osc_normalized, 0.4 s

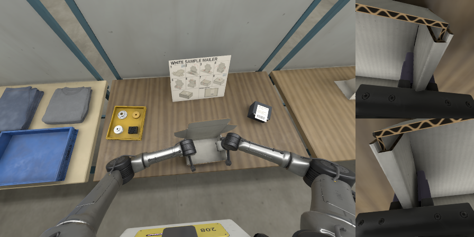R 342 -297 30, 1 0 -100, -6 100 0, 13. L 325 -64 30, 0 0 -100, -6 100 0, 9. Base. Head -4 66. Camera 220 -5 816, 41 -3 -91, -7 -100 0

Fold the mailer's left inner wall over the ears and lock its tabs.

[0.000, 0.000, 0.000, 0.000, 0.000, 0.000, 0.73, -0.001, -0.004, -0.027, -0.005, 0.001, 0.005, 0.91, 0.000, 0.000, 0.000, 0.000, 0.000]
